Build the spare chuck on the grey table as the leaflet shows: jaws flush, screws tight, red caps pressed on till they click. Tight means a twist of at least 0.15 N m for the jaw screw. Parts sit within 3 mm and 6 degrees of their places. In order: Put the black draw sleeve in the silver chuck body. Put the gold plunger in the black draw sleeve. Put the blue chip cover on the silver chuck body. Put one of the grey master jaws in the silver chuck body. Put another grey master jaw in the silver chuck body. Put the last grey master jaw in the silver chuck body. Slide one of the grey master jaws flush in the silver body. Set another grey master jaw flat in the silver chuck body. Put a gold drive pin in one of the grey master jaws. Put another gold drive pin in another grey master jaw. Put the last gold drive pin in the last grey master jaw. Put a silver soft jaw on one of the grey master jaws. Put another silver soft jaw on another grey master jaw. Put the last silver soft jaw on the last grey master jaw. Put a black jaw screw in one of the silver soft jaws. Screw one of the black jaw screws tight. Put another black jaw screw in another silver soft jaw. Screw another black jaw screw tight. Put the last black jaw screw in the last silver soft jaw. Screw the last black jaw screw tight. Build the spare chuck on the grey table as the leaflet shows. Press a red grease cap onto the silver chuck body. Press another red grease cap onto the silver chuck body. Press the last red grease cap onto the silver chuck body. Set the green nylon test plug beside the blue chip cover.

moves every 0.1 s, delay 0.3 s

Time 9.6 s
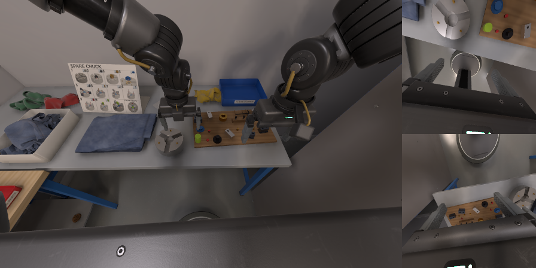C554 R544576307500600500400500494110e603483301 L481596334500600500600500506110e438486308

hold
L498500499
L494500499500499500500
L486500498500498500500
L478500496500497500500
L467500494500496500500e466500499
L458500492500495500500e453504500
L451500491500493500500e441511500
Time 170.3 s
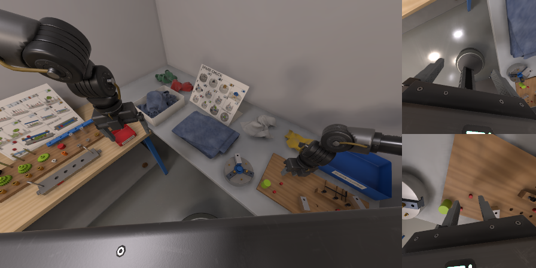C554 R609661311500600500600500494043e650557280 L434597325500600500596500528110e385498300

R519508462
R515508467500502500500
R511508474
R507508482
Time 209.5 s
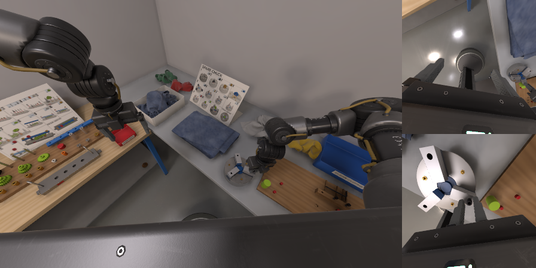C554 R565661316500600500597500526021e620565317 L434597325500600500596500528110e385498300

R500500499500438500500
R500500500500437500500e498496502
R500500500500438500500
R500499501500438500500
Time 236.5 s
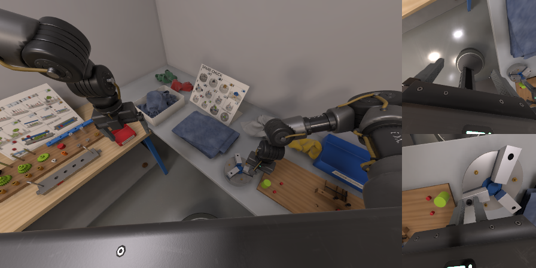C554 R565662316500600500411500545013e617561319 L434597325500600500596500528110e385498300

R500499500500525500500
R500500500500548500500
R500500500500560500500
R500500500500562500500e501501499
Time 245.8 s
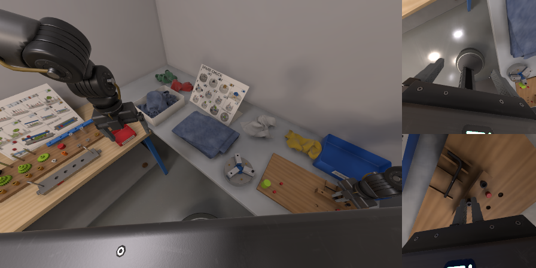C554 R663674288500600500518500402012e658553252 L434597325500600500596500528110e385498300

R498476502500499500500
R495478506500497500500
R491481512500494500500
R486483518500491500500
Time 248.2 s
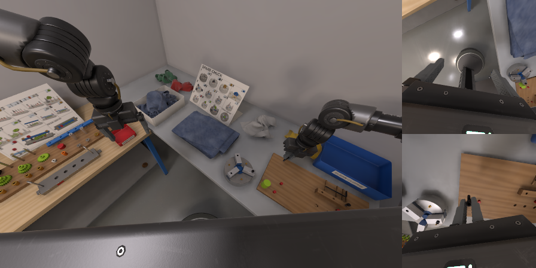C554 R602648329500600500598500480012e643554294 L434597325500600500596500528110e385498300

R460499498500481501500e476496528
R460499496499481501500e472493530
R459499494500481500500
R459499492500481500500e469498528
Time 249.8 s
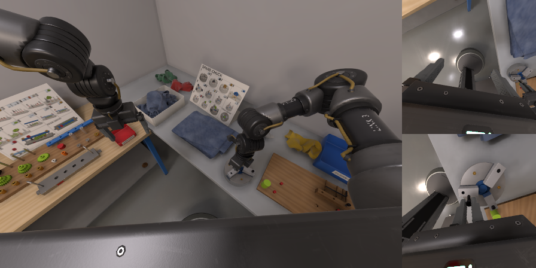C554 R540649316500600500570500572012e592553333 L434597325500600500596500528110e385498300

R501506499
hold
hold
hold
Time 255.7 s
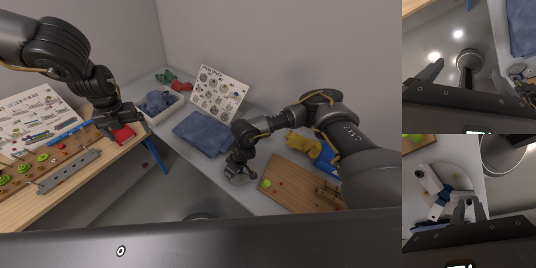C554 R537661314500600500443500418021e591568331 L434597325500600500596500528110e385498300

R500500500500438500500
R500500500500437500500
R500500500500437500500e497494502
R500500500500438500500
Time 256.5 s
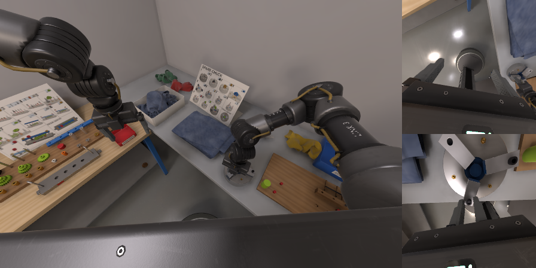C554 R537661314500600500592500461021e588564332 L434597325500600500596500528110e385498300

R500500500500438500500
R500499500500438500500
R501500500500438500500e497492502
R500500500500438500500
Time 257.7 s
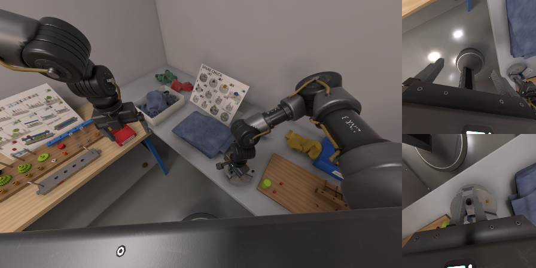C554 R537660314500600500436500577021e585557334 L434597325500600500596500528110e385498300

R500500500
hold
R500500500500504500500
R500500500500525500500
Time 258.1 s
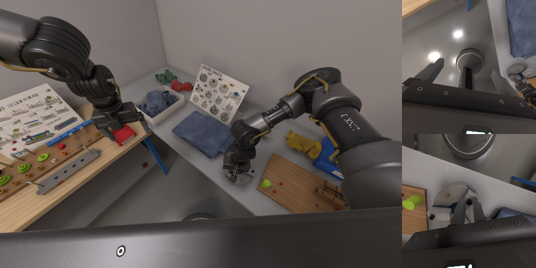C554 R537661314500600500401500510012e583555335 L434597325500600500596500528110e385498300

R500500500500548500500
R501500500500560500500e504504499
R501500500500562500500
R501500500500562500500
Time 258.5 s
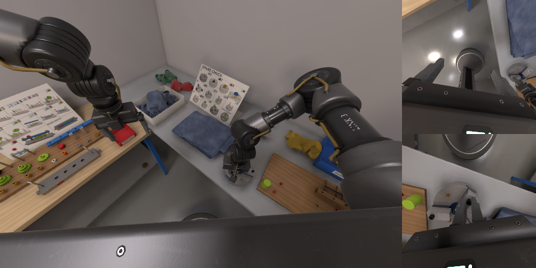C554 R537661314500600500403500523012e583556335 L434597325500600500596500528110e385498300

R500500500500562500500
R500500500500562500500e501503499
R500500500500562500500
R500500500500562500500
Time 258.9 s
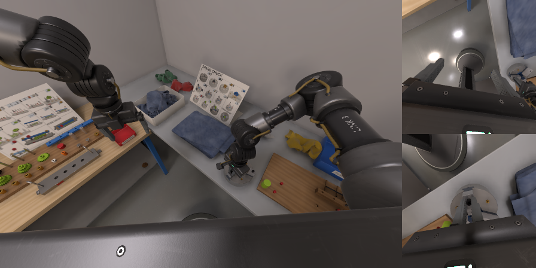C554 R538660314500600500455500589012e585558334 L434597325500600500596500528110e385497300

R500500499500563500500
R500500499500562500500
R500500499500562500500e501503499
R500500499500562500500
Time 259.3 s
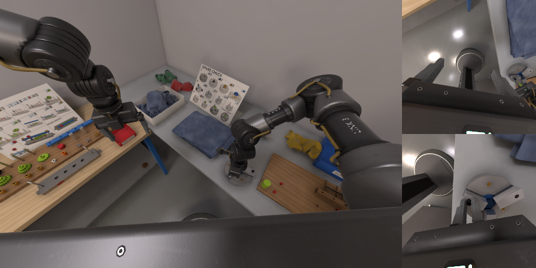C554 R538661315500600500542500591012e587560333 L434597325500600500596500528110e385498300

R500500499500562500500
R500500499500563500500
R500500500500563500500
R500500500500562500500e501503499
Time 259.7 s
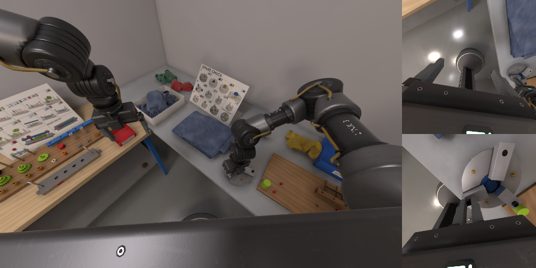C554 R538661314500600500597500526012e588562333 L434597325500600500596500528110e385498300

R500500500500562500500
R500500500500563500500
R500500500500562500500
R500500500500562500500e501503499
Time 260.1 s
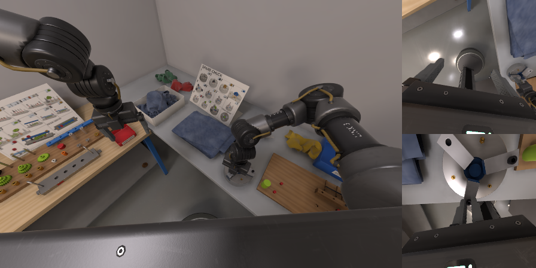C554 R537661314500600500581500441012e589565332 L434597325500600500596500528110e385498300

R500500500500562500500
R500500500500562500500
R500500500500563500500
R500500500500562500500e498500500
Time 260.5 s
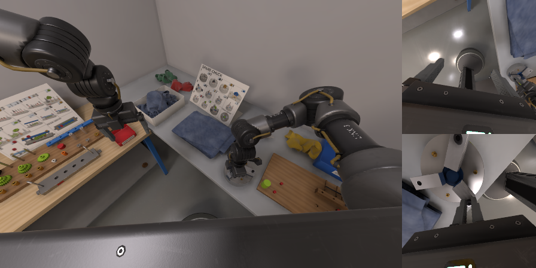C554 R538661314500600500504500400012e590566331 L434597325500600500596500528110e385498300

R500500500500558500500e495492503
R500500500500538500500
hold
hold
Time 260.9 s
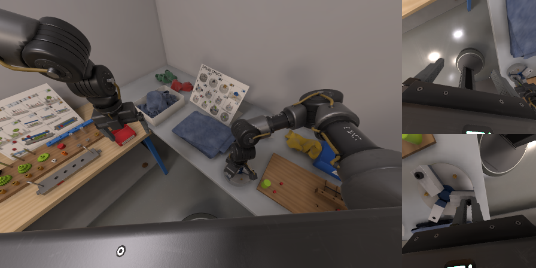C554 R537661314500600500425500434012e591568331 L434597325500600500596500528110e385498300

R500500500500500500500
hold
R500500500500500500510
R500500500500500500509
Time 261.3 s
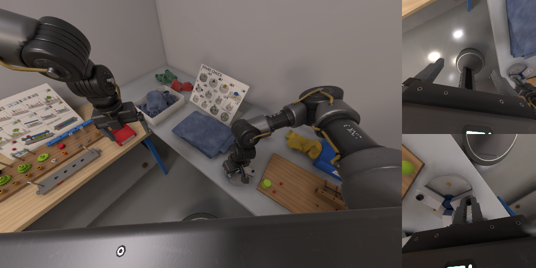C554 R537661314500600500407500462012e590566331 L434597325500600500596500528110e385498300

R500500500500496500500
R500500500500475500500
R500500500500452500500e496494502
R500500500500440500500
R500500500500439500500
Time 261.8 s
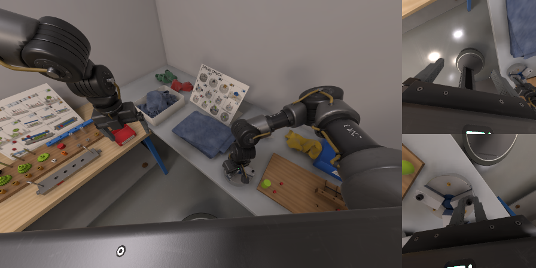C554 R538661314500600500408500461021e590566331 L434597325500600500596500528110e385498300

R500500500500437500500e498495502
R500500500500438500500
R500500500500438500500
R500499500500438500500e497494502
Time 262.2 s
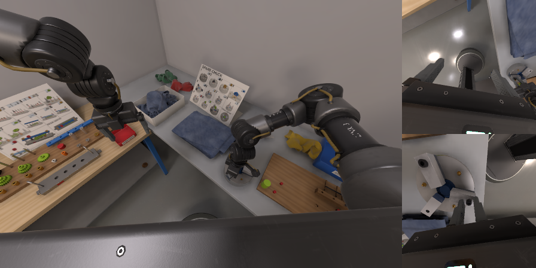C554 R537661314500600500461500408021e589565332 L434597325500600500596500528110e385498300

R500499500500438500500
R500500500500437500500e497492503
R500500499500437500500
R501500499500438500500
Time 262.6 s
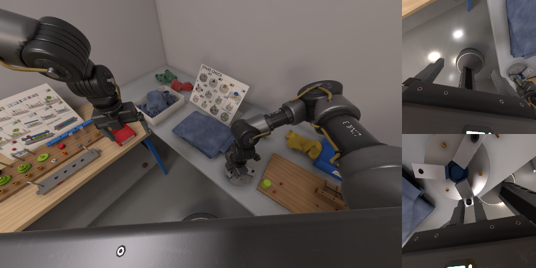C554 R537661315500600500557500418021e587562333 L434597325500600500596500528110e385498300

R500500500500438500500e497494502
R500500500500438500500
R500499500500438500500
R500500500500438500500e498494502
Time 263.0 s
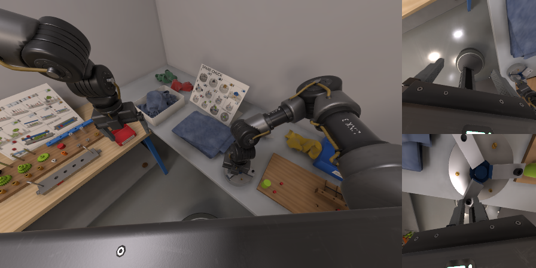C554 R538661314500600500598500482021e586560333 L434597325500600500596500528110e385498300

R500500500500437500500
R500500500500437500500
R500500500500438500500e503501500
R500500500500438500500
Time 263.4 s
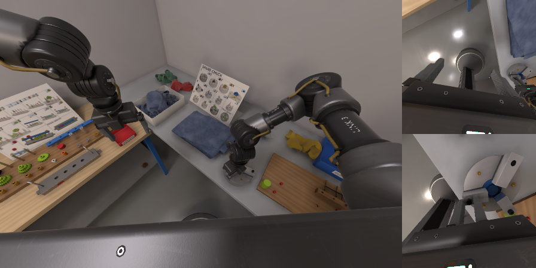C554 R538661314500600500576500565021e585558334 L434597325500600500596500528110e385498300

R500500499499438500500
R500499500500438500500
R500500500500438500500
R500500500500438500500
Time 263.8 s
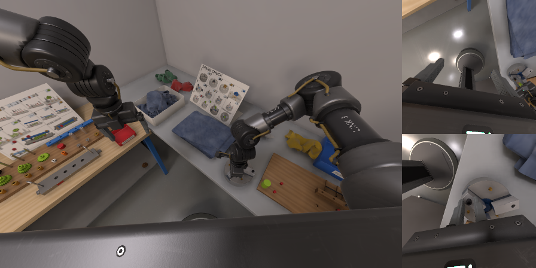C554 R538661314500600500497500600021e584557334 L434597325500600500596500528110e385497300

R500500500500438500500
R500500500500442500479
R500500500500462500500
R501500500500485500500
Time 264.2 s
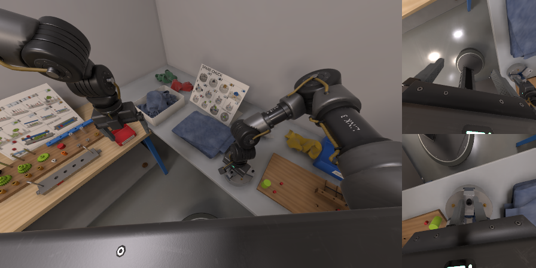C554 R537661314500600500420500560021e584556335 L434597325500600500596500528110e385497300

hold
R500500500500504500500
R500500500500525500500e498499500
R500500500500548500500
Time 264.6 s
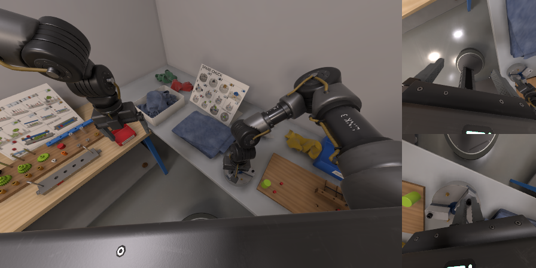C554 R537661314500600500400500509012e583555335 L434597325500600500596500528110e385497300

R500500500500560500500
R500500500500562500500
R500500500500562500500e504505499
R500500500500562500500
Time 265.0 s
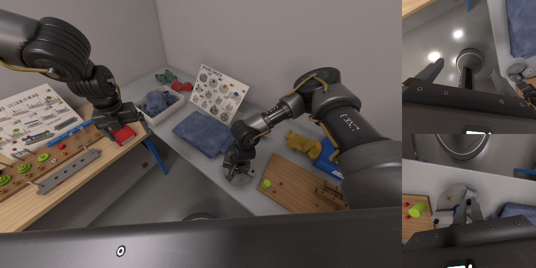C554 R537661314500600500409500541012e583556335 L434597325500600500596500528110e385498300

R500500500500563500500
R500500500500562500500e503504499
R500500499500562500500
R500500499500562500500
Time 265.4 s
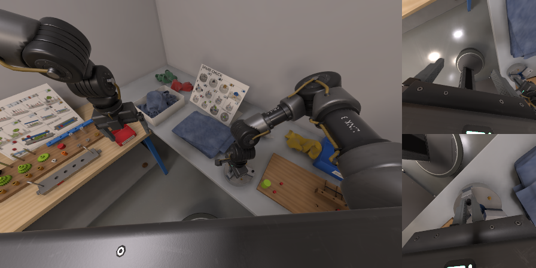C554 R537661315500600500474500597012e585558334 L434597325500600500596500528110e385498300

R500500499500563500500
R500500500500562500500e503503499
R500500500500562500500
R500500500500562500500
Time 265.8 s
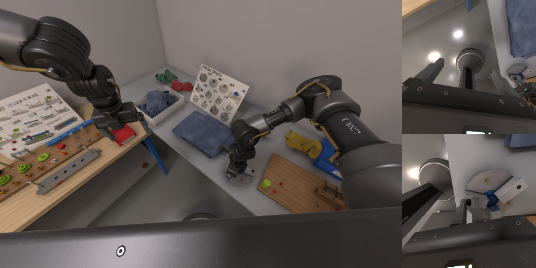C554 R537661314500600500559500581012e586560333 L434597325500600500596500528110e385498300

R500500499500563500500
R500500499500562500500e501503499
R500500500500562500500
R500500500500561500500
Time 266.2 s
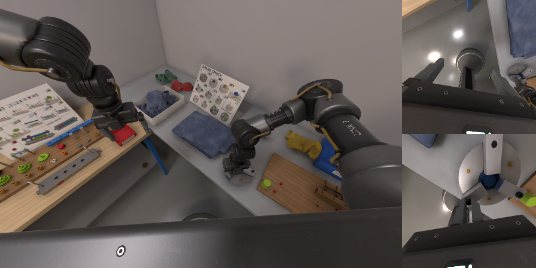C554 R537661315500600500600500504012e588563333 L434597325500600500596500528110e385498300

R500500500500563500500
R500500500500562500500
R500500500500563500500e501504499
R500500500500562500500
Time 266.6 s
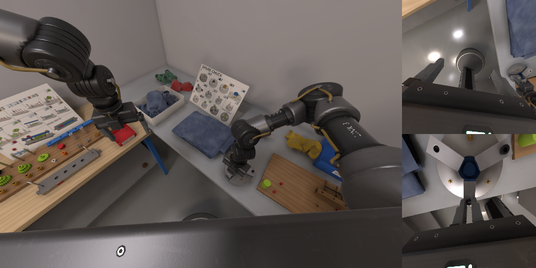C554 R537661314500600500566500425012e589565332 L434597325500600500596500528110e385498300

R500500500500562500500
R500500500500562500500
R500500500500563500500e500502499
R500500500500558500500
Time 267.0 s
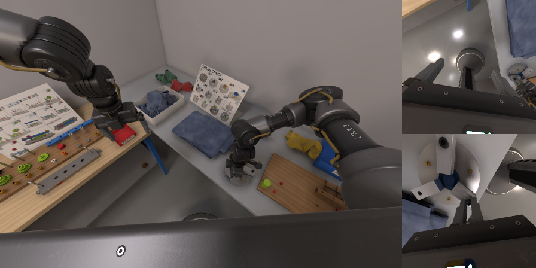C554 R537661314500600500473500404012e590567331 L434597325500600500596500528110e385497300

R500500500500537500500
R500500500500515500500
hold
hold
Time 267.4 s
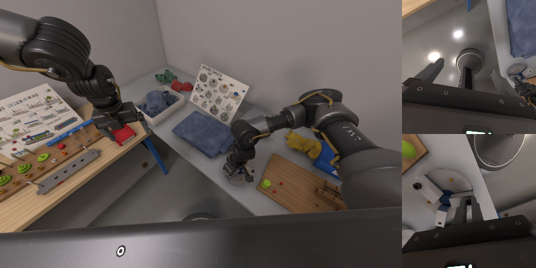C554 R537661314500600500414500449012e591569331 L434597325500600500596500528110e385498300

R500500500500500500510
R500499500500500500509
hold
hold
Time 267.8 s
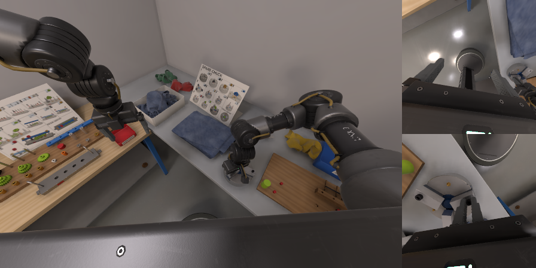C554 R537661314500600500408500461012e591569330 L434597325500600500596500528110e385498300

R500500499500496500500
R500500499500475500500
R500500500500453500500
R500500500500441500500e498495502
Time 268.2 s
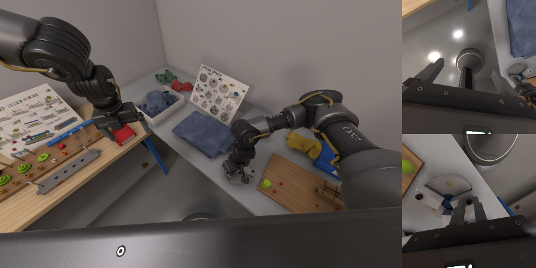C554 R537661314500600500408500461021e591569330 L434597325500600500596500528110e385498300

R500500500500438500500
R500500500500437500500
R500500500500437500500e497494502
R500500500500438500500
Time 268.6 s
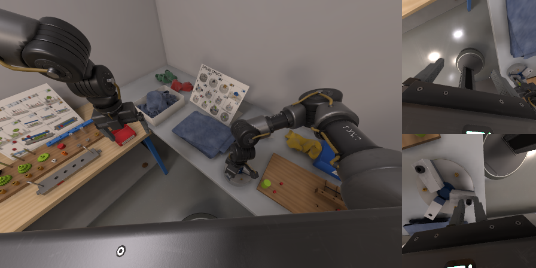C554 R537661314500600500451500413021e590568331 L434597325500600500596500528110e385498300

R500500500500438500500
R500500500500437500500e497494502
R500499500500437500500
R500499500500438500500
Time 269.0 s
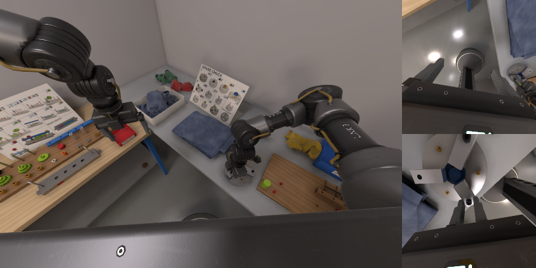C554 R537661314500600500537500407021e589566332 L434597325500600500596500528110e385498300

R500500500500438500500
R500500500500438500500e497495502
R501500500500438500500
R501500500500438500500e497493502
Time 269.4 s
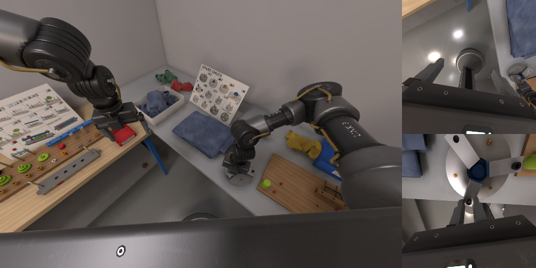C554 R537661314500600500596500471021e588564332 L434597325500600500596500528110e385498300

R500500500500438500500
R500500500500437500500
R499500500500437500500e497495502
R500499500500438500500
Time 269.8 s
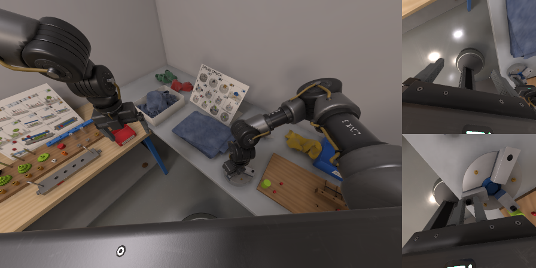C554 R538661314500600500576500565021e587561333 L434597325500600500596500528110e385498300

R500499500500438500500
R500500500499438500500e495492502
R500500499499437500500
R500500500500438500500
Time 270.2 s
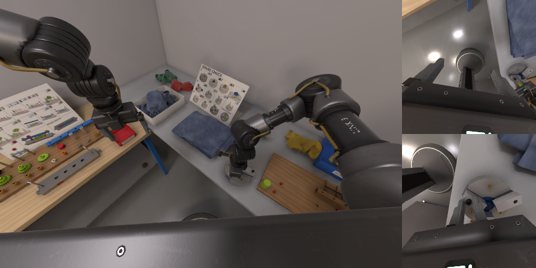C554 R538661314500600500509500600021e586559334 L434597325500600500596500528110e385498300

R500500500500438500500
R501500500500438500500
R500500500500442500479e496493502
R500500500500463500500
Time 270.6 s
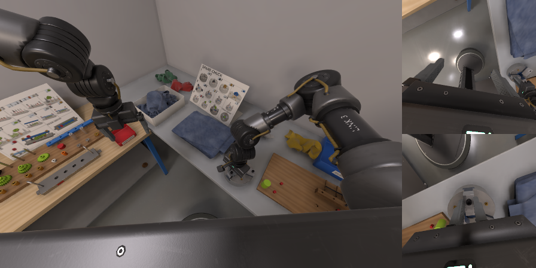C554 R537661314500600500420500561021e584556335 L434597325500600500596500528110e385498300

R500500500500486500500
hold
R500500500500504500500
R500500500500525500500
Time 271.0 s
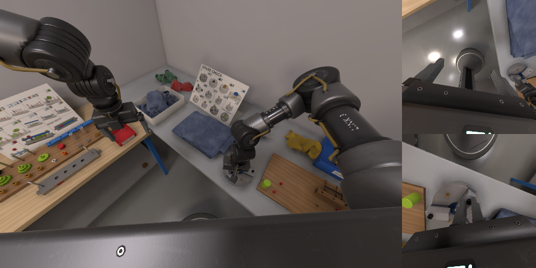C554 R537661314500600500401500510012e582555335 L434597325500600500596500528110e385498300

R500500500500547500500
R500500500500559500500
R500500499500561500500e504505499
R500500499500563500500
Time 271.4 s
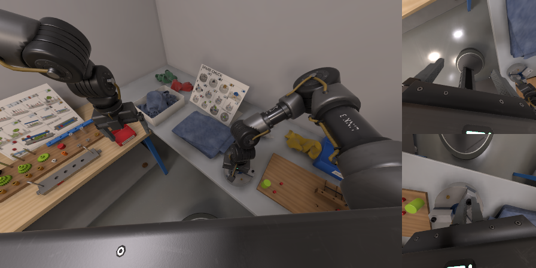C554 R537661314500600500405500533012e583555335 L434597325500600500596500528110e385498300

R500500500500563500500
R500500500500562500500e504504499
R500500500500563500500
R500500500501562500500
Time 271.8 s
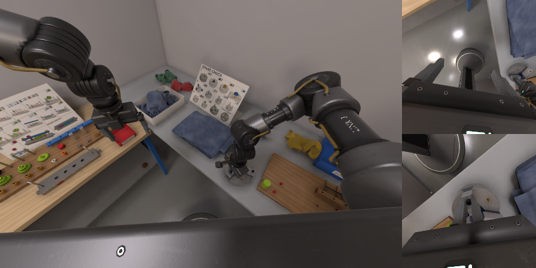C554 R537661314500600500464500593012e584558334 L434597325500600500596500528110e385498300

R500500500500563500500e505506498
R500500500500562500500
R500500500500563500500e504503499
R500500500501562500500
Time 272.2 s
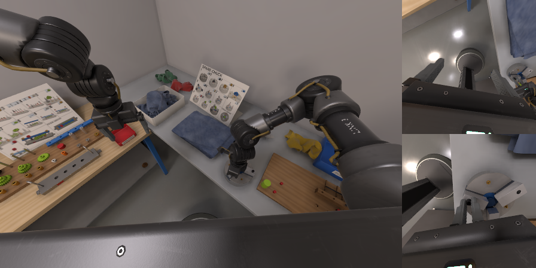C554 R537661314500600500559500580012e586561333 L434597325500600500596500528110e385497300

R500500500501562500500
R500500500500562500500
R500500500500562500500e502504499
R500500500500563500500
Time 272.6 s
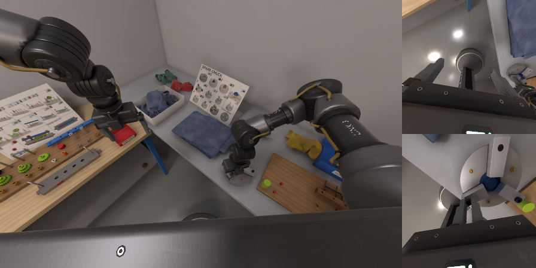C554 R537661315500600500599500515012e588562333 L434597325500600500596500528110e385498300

R500500500500562500500
R500500500500563500500e503503499
R500500500500562500500
R500500500500562500500
